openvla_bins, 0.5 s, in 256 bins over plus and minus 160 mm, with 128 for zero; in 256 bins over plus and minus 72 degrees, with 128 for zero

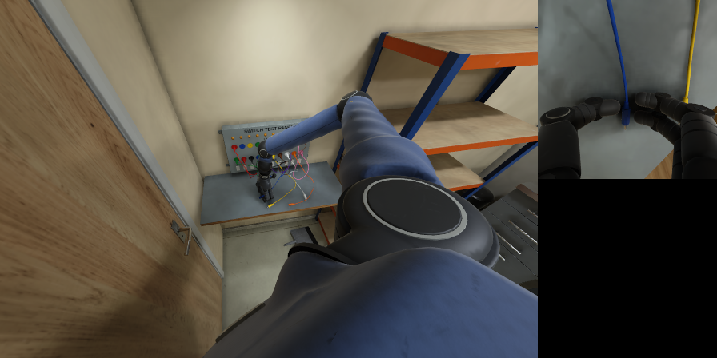R -33 111 1149, -5 72 69, 54 60 -58, 20, tips 0 -22 158, 15 20 159, -15 21 160. Base. Head -44 46. Camera 915, 0 -69 -73

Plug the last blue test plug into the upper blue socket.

128 129 129 128 128 128 11 128 131 128 128 124 128 128 123 128 128 128 128 128 128
